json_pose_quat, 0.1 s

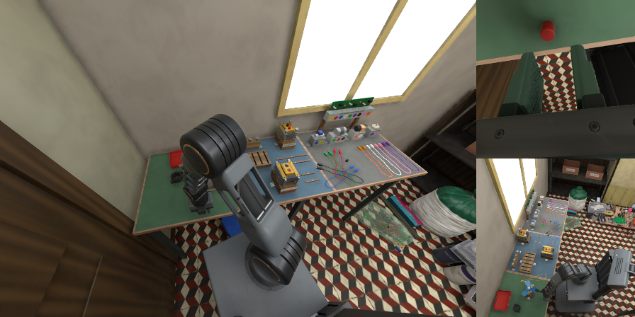R 361 149 58, 0 -1 -100, -21 -98 1, 30. Base. Camera 11 134 763, 61 -27 -75, -41 -91 0
{"arm": {"position": [0.361, 0.149, 0.058], "rotation": [0.003, 0.994, -0.105, 0.000], "gripper": 0.030}, "base": [0.000, 0.000, 0.000]}

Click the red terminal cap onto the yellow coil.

{"arm": {"position": [0.362, 0.153, 0.056], "rotation": [0.001, 0.994, -0.105, 0.000]}, "base": [0.000, 0.000, 0.001]}
